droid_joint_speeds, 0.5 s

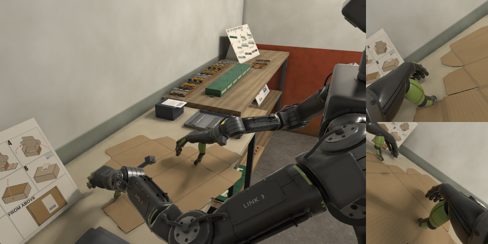R joints 32 36 -55 109 3 -55 60, 533 -94 32, 35 18 -92, 92 13 37, 62, tips 15 8 124, 21 85 126, 4 85 125, -12 86 122, -27 88 109. L joints 53 34 -62 70 33 -29 40, 687 186 29, 34 -18 -92, -92 13 -37, 61, tips 15 -9 124, 21 -85 126, 4 -85 125, -12 -86 122, -27 -87 109. Torso joints 425. Base. Camera 113 716 638, 42 -79 -44, -88 -47 -2

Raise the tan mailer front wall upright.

[0.00, 0.00, 0.00, -0.01, -0.01, 0.01, 0.00, 0.33, 0.000, 0.000, 0.000, 0.000, 0.000, 0.000, 0.000, 0.000, 0.000, 0.000, 0.000, 0.000, 0.000, 0.000, 0.000, -0.25, 0.32, 0.11, 0.52, -0.19, -0.10, 0.22, 0.31, 0.000, 0.000, 0.000, 0.000, 0.000, 0.000, 0.000, 0.000, 0.000, 0.000, 0.000, 0.000, 0.000, 0.000, 0.000, 0.003, 0.000, 0.000, 0.000]
